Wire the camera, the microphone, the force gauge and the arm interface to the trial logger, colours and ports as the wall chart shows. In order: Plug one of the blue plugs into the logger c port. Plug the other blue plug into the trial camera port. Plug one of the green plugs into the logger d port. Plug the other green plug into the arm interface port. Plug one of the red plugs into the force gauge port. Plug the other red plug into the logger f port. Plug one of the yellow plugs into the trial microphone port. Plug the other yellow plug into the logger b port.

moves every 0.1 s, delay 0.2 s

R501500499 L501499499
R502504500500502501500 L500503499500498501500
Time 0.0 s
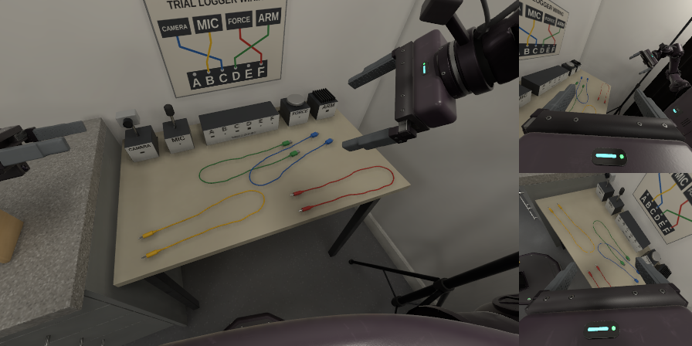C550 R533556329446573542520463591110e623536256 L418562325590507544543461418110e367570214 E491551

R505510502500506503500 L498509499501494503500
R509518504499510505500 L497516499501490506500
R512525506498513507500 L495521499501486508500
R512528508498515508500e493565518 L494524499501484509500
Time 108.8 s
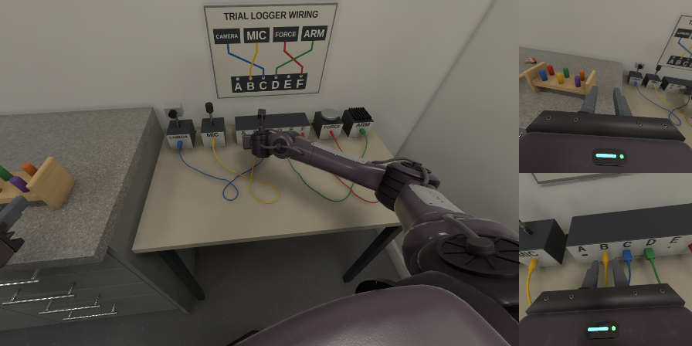C547 R494631414491557581600501510025e573588320 L386580308476523594597499525029e394592171 E474548

R504474464
R505478466500500500535
R504483472
R503488481
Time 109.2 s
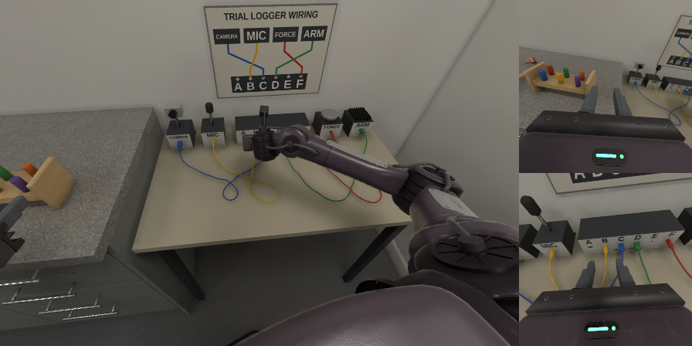C547 R495620399491557582599500510053e580588317 L386580308476523594597499525029e394592171 E474548

R501494490
hold
hold
hold
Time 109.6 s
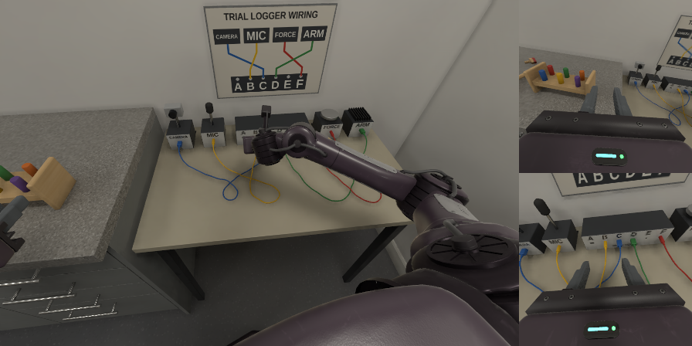C547 R496616394491557581599500510060e580590315 L386580309476523594597499525029e393592171 E474548

hold
hold
hold
hold
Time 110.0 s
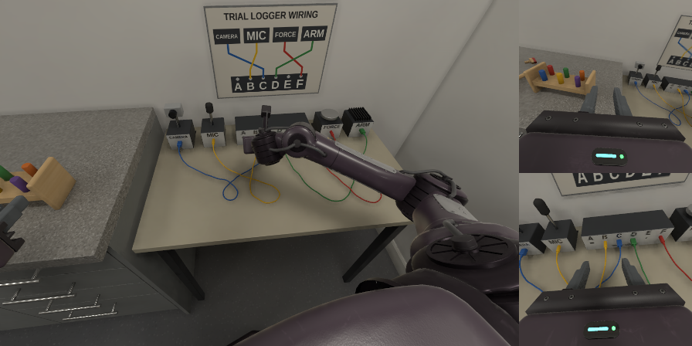C547 R496617394492557581599500510060e580590315 L386580308476523594597499525029e394592171 E474548

hold
hold
R501499499
hold
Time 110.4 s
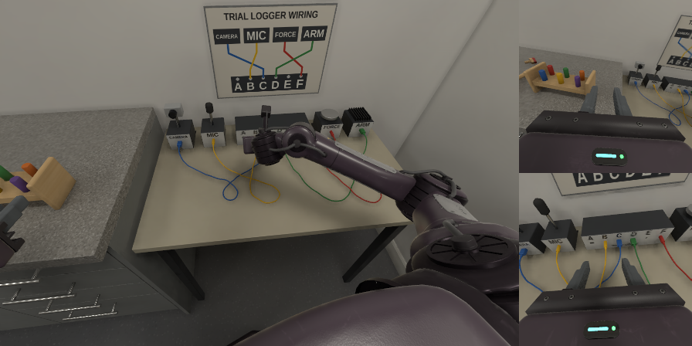C547 R496617394492557581599500510060e580590315 L386580308476523594597499525029e394592171 E474548

done
